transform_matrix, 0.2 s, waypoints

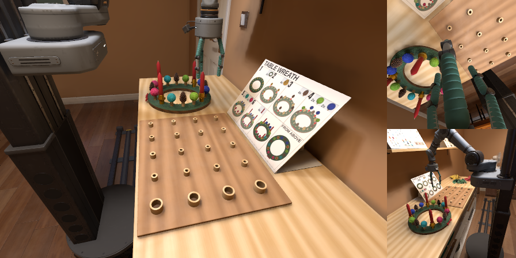R 540 59 224, 1 0 -100, 14 -99 0, 91. Base. Camera 309 -669 457, 20 80 -56, 97 -23 3
matrix: 0.990 0.143 0.011 0.540 0.143 -0.990 -0.001 0.059 0.011 0.002 -1.000 0.224; gripper: 0.091
base: 0.000 0.000 0.000

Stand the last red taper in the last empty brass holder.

matrix: 0.990 0.143 0.002 0.531 0.143 -0.990 -0.008 0.010 0.000 0.008 -1.000 0.223; gripper: 0.092
